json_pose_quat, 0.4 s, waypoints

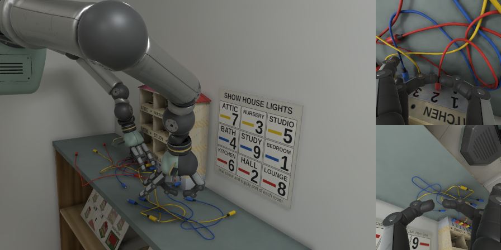R 416 -347 131, 16 20 -97, -76 65 0, 12, tips 0 -16 129, 23 100 132, 0 14 131, -23 103 129. L 524 186 16, 23 -22 -95, -3 97 -23, 1, tips 0 11 129, 23 -78 145, 0 -8 131, -23 -78 145. Base. Camera -3 -1067 542, 50 83 -25, 86 -51 4
{"right": {"position": [0.416, -0.347, 0.131], "rotation": [0.117, -0.415, 0.901, 0.055], "gripper": 0.012, "thumb": [0.000, -0.016, 0.129], "index": [0.023, 0.100, 0.132], "middle": [0.000, 0.014, 0.131], "ring": [-0.023, 0.103, 0.129]}, "left": {"position": [0.524, 0.186, 0.016], "rotation": [0.113, -0.030, 0.986, -0.116], "gripper": 0.001, "thumb": [0.000, 0.011, 0.129], "index": [0.023, -0.078, 0.145], "middle": [0.000, -0.008, 0.131], "ring": [-0.023, -0.078, 0.145]}, "base": [0.000, 0.000, 0.000]}

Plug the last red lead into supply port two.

{"right": {"position": [0.415, -0.347, 0.131], "gripper": 0.013, "index": [0.023, 0.103, 0.128], "ring": [-0.023, 0.102, 0.130]}, "left": {"position": [0.518, 0.186, 0.019], "gripper": 0.012, "thumb": [0.000, 0.016, 0.129], "index": [0.023, -0.097, 0.133], "middle": [0.000, -0.014, 0.131], "ring": [-0.023, -0.100, 0.131]}}
